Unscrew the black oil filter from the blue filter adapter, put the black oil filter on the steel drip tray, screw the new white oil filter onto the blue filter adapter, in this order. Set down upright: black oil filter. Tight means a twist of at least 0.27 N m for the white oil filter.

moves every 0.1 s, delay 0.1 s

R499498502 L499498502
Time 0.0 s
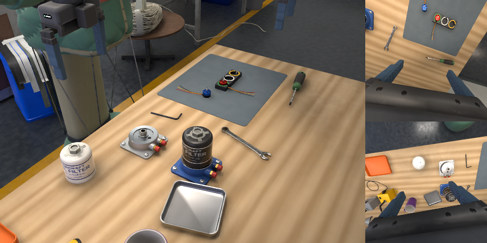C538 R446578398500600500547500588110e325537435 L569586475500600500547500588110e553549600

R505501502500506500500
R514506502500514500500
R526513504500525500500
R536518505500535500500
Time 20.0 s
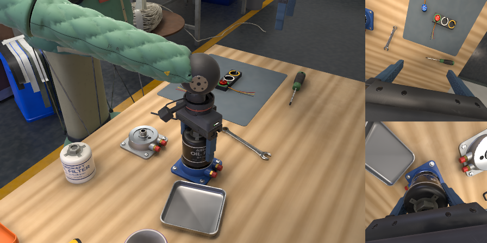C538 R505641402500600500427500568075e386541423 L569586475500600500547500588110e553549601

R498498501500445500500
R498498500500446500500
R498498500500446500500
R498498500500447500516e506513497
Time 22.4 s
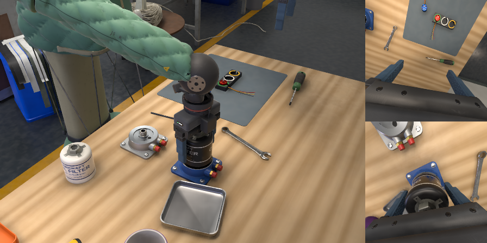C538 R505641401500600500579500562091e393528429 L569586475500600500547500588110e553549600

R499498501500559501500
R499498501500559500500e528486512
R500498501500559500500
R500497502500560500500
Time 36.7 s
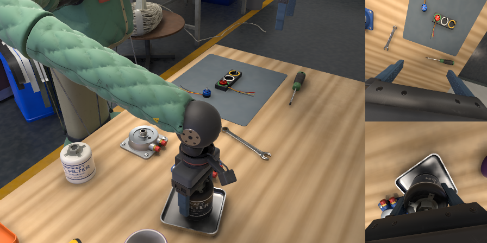C538 R502649368500600500440500420075e394549421 L569586475500600500547500588110e553549601

hold
hold
hold
R500497502
L499498501
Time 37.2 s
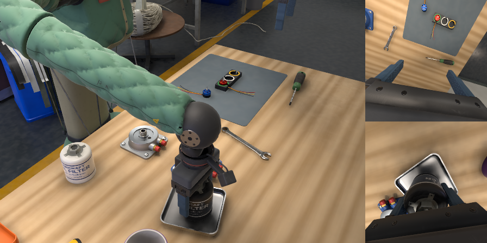C538 R502649368500600500440500420075e394549421 L569586475500600500547500588110e553549601

hold
R499497501
R499497502
hold
hold
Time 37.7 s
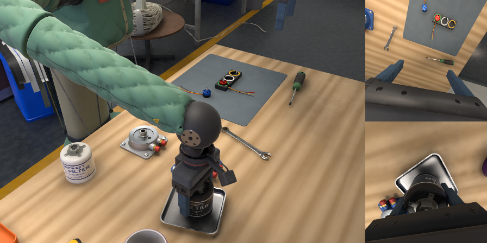C538 R503649368500600500440500420075e394549421 L569586475500600500547500588110e553549601

hold
hold
R499498501500500500535
hold
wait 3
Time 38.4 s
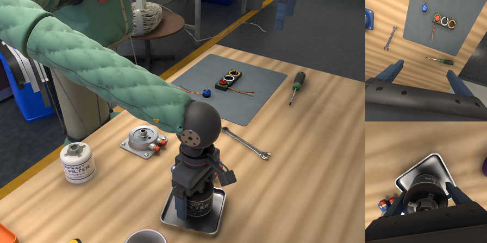C538 R503649368500600500440500420106e394549421 L569586475500600500547500588110e553549601

hold
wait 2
R499485501
R499471501
R498453501
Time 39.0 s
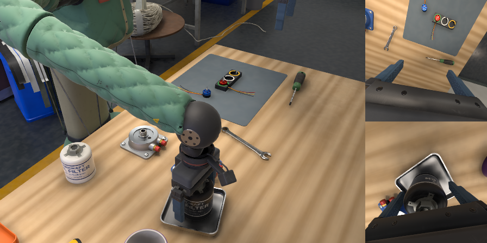C538 R503648368500600500440500420110e394548421 L569586475500600500547500588110e553549600

R494444503
R480448509
R464461515
R450479518
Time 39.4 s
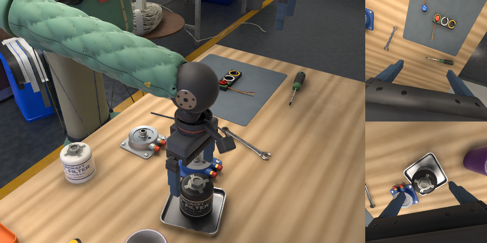C538 R499627370500600500440500420110e385541423 L569586475500600500547500588110e553549600

R444492521500501500500
R441499523
R442499523
R440499524
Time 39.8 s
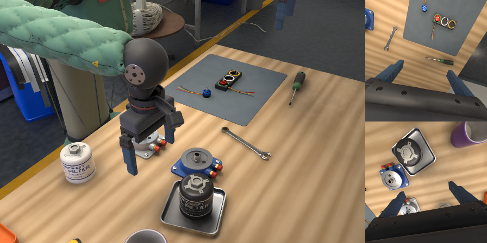C538 R476622378501600499439500421110e358545423 L568586475500600500547500588110e553549600

R440499524
R446500521
R452500519
R456501518
